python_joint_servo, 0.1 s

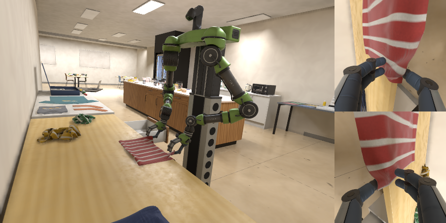R joints -56 -44 121 -13 -69 59, 272 -145 823, 82 1 -58, 58 1 82, 18, tips 0 -18 145, 12 17 147, -12 17 147. L joints -49 -47 122 -12 -66 53, 271 165 824, 82 0 -58, -58 0 -82, 17, tips 0 17 144, 12 -17 146, -12 -18 146. Torso joints 675. Base. Camera 896 1048 1309, -53 -82 -21, -85 53 7
right.servo_j([-0.977, -0.773, 2.119, -0.229, -1.206, 1.034])
right.gripper.move(0.018)
right.move_thumb(0.000, -0.018, 0.145)
right.move_index(0.012, 0.017, 0.147)
right.move_middle(-0.012, 0.017, 0.147)
left.servo_j([-0.852, -0.814, 2.132, -0.213, -1.154, 0.927])
left.gripper.move(0.017)
left.move_thumb(0.000, 0.017, 0.144)
left.move_index(0.012, -0.017, 0.146)
left.move_middle(-0.012, -0.018, 0.146)
torso.move(0.675)
base.move(0.000, 0.000, 0.000)

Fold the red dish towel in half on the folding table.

right.gripper.move(0.049)
right.move_thumb(0.000, -0.034, 0.146)
right.move_index(0.012, 0.032, 0.146)
right.move_middle(-0.012, 0.033, 0.146)
left.servo_j([-0.854, -0.814, 2.132, -0.213, -1.156, 0.929])
left.gripper.move(0.048)
left.move_thumb(0.000, 0.034, 0.145)
left.move_index(0.012, -0.032, 0.147)
left.move_middle(-0.012, -0.031, 0.146)
